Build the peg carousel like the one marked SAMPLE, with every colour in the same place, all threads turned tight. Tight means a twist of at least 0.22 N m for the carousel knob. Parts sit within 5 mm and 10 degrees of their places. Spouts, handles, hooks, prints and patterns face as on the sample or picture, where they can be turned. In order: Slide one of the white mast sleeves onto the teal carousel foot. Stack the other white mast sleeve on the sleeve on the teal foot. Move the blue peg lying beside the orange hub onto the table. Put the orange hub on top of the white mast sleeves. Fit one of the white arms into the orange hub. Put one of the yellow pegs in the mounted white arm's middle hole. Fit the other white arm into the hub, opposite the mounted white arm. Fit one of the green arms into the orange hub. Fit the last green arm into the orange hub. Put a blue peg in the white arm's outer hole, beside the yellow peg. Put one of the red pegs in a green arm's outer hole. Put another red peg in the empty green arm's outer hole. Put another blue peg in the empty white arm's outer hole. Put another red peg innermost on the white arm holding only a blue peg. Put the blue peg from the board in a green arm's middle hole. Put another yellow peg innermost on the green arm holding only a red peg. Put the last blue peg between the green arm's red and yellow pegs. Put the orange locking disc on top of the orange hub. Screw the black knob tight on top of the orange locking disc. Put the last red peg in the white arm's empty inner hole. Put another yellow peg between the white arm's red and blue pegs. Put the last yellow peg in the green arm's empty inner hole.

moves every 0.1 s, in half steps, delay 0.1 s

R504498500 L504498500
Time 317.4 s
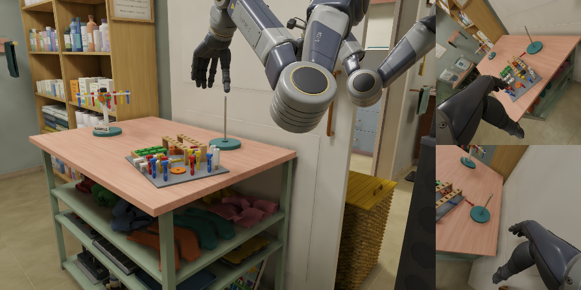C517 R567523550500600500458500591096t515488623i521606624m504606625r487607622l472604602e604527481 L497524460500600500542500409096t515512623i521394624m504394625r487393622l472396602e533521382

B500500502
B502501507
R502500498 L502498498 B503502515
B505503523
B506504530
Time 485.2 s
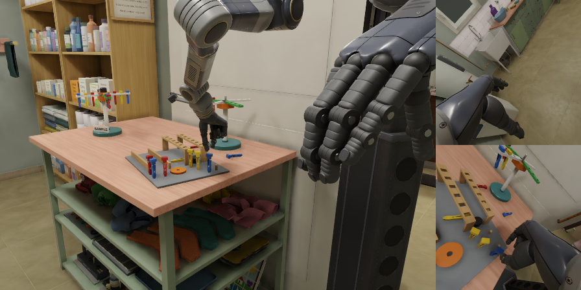C517 R491580510500600500548500588012t515528625i515566625m506544574r490540566l479539560e491486423 L531524317500600500596500527096t515512623i521394624m504394625r487393622l472396602e614521340

R496524502502504502500e500518502
R496530504
R500528504
R502518502
hold
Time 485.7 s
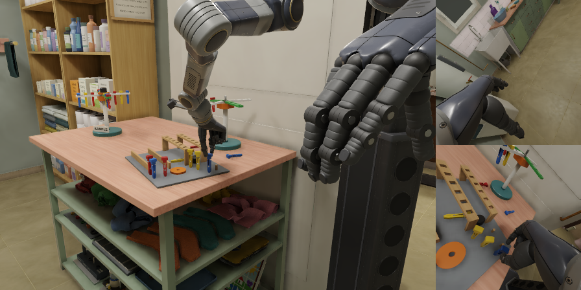C517 R491586511500600501550499587012t515528625i515566625m506544574r490540566l479539560e491491424 L531524317500600500596500527096t515512623i521394624m504394625r487393622l472396602e614521339

hold
hold
Rt500507499i501496500
hold
Rt500506500i500496500
Rt500504500i500496500
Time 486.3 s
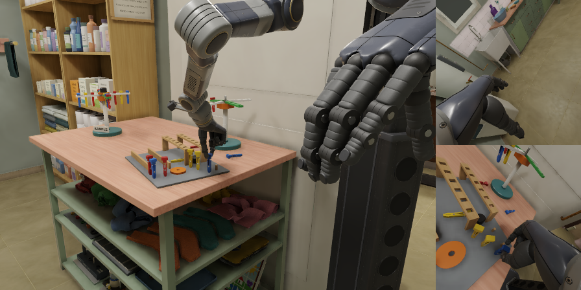C517 R491586510500600501550500587005t515533624i516563625m506544574r490540566l479539560e491491424 L531524317500600500596500527096t515512623i521394624m504394625r487393622l472396602e614521340

Rt500503500i500496500
Rt500500499i500499500
Rt500504499i500496499m500500499l500500499
Rt501507498i501494498m500500497r500500497l500500497
R502492502
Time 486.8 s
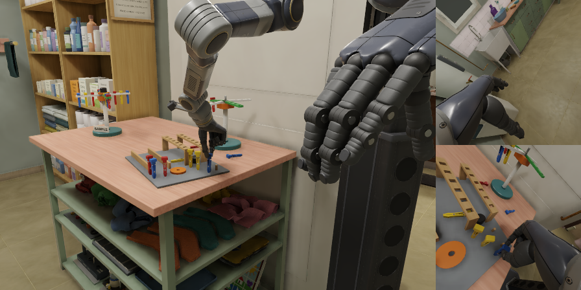C517 R491586510500600501550500587003t515535624i515561626m506544574r490540566l479539559e491491424 L531524317500600500596500527096t515512623i521394624m504394625r487393622l472396602e614521340

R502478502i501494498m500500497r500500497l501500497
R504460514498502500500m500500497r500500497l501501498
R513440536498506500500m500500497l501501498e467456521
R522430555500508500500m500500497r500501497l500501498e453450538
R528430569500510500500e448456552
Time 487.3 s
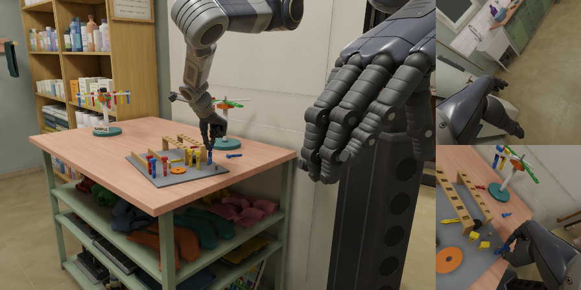C517 R492575515500600500552500585002t515535624i516560625m506544569r490540560l479540555e485482428 L531524317500600500596500527096t515512623i521394624m504394625r487393622l472396602e614521339

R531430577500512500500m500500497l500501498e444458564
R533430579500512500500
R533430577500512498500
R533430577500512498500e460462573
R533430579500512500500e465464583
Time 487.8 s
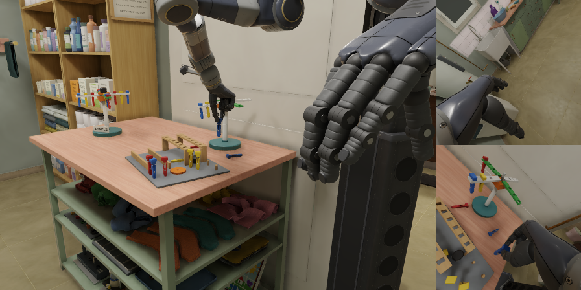C517 R501556535500600499561500579002t515535624i516560625m506544565r490541559l479541553e471470447 L531524317500600500596500527096t515512623i521394624m504394625r487393622l472396602e614521339

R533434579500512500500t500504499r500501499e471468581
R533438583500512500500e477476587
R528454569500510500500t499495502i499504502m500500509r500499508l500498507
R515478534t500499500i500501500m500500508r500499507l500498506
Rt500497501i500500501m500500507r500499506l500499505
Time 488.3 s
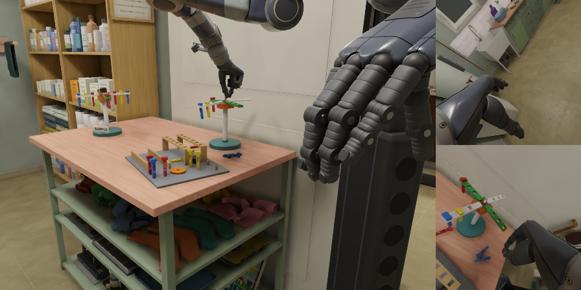C517 R509540555500600499569501572000t515539624i516557625m506543570r490540563l479540556e466464466 L531523317500600500596500527096t515512623i521394624m504394625r487393622l472396602e614521339

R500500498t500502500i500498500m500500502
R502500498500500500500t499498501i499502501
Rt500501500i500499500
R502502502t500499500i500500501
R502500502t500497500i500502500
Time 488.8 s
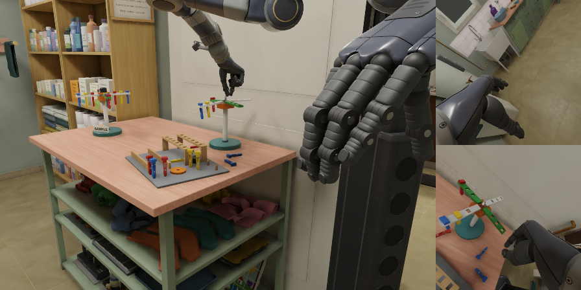C517 R509540555500600499569501572000t515539624i516557625m506544574r490540566l478539559e466465466 L531524317500600500596500527096t515512623i521394624m504394625r487393622l472396602e614521339

R494504496t500488501i499510500
R484510487t500486500i499512499
R469520475500502500500t500490500i499510500
R451528464e512532448
R438536454500502500500e518536437
